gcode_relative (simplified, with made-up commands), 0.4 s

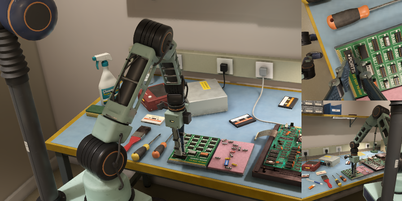R 484 85 876, 0 0 -100, 98 20 0, 14. Base. Camera -585 -769 1815, 65 60 -46, 63 -77 -10

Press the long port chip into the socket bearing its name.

G91 G1 X-2.2 Y3.1 Z-4.1 A-0.1 B-0.2 C3.4 S0.0
